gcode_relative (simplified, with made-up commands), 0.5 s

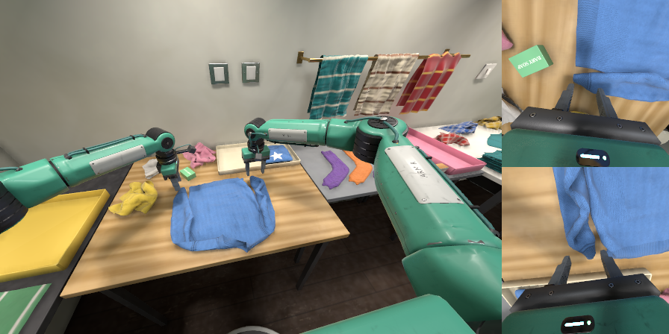R 703 -157 852, 0 0 -100, -5 100 0, 58. L 696 177 851, 1 -1 -100, -100 -7 -1, 45. Base. Head -12 38. Camera 140 -18 1341, 76 -16 -62, -21 -98 0

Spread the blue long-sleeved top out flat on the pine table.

T1 G91 G1 X11.2 Y-0.3 Z-42.6 A-0.1 B-0.3 C0.0 S58.4
T2 G91 G1 X-2.5 Y-2.4 Z-39.9 A0.5 B0.1 C-0.5 S44.7
